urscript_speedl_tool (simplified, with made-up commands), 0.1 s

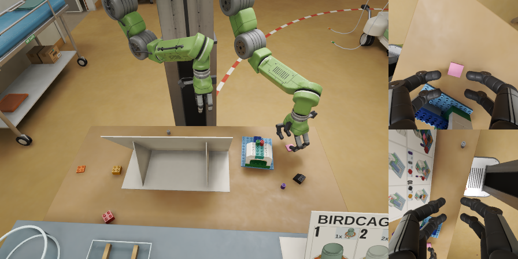R -5 627 719, 0 100 0, -16 0 99, 28, tips 18 -22 147, 18 22 146, -18 22 147, -18 -22 147. L 342 763 616, 0 100 1, 41 1 -91, 41, tips 19 29 131, 18 -29 131, -18 -29 131, -18 29 131. Base. Camera 802, -5 73 68, 100 7 0

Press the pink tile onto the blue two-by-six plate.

right: speedl(in_tool([0.000, 0.000, 0.000, 0.00, 0.00, 0.00]), a=5)
right: rq_move(199)
right: set_thumb([0.000, 0.000, 0.000])
right: set_index([0.000, 0.000, 0.000])
right: set_middle([0.000, 0.000, 0.000])
right: set_ring([0.000, 0.000, 0.000])
left: speedl(in_tool([-0.016, 0.000, 0.026, -0.03, 0.02, 0.60]), a=5)
left: rq_move(171)
left: set_thumb([0.000, 0.000, 0.000])
left: set_index([0.000, 0.000, 0.000])
left: set_middle([0.000, 0.000, 0.000])
left: set_ring([0.000, 0.000, 0.000])
set_base([0.000, 0.000, 0.00])
